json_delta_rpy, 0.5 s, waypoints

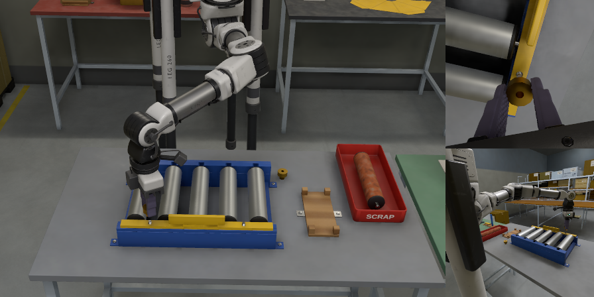R 787 -323 123, 0 0 -100, 98 20 0, 27. Base. Camera 1815 -417 989, -80 22 -56, 25 97 1

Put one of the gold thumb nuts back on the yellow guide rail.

{"arm": {"position": {"x": -1.0, "y": -1.1, "z": -22.1}, "rotation": {"roll": -0.2, "pitch": 0.1, "yaw": 2.2}, "grip": 0.00}}
